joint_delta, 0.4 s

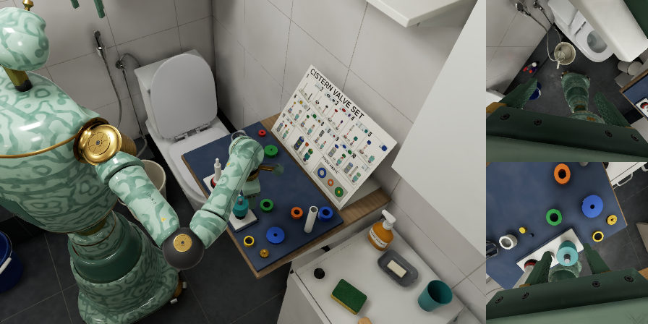R joints 119 118 -111 122 -141 117 16, 235 -537 145, 4 -5 -100, -75 -66 0, 61. L joints 135 38 -113 84 162 -121 83, 477 246 392, 0 0 -100, 0 -100 0, 110. Torso joints 421. Base. Camera -319 -826 1115, 53 30 -79, 50 -87 1

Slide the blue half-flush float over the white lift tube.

R513431539383463513590500 B500500500
